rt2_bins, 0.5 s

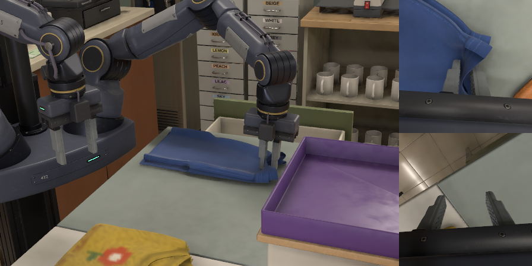R 431 -120 288, 0 0 -100, 1 100 0, 59. L 596 256 178, -5 -3 -100, 91 42 -6, 15. Base. Camera 1350 -613 760, -69 61 -40, 68 74 -4

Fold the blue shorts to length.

0 128 128 128 128 128 128 118 126 126 129 128 129 127 242 128 128 128
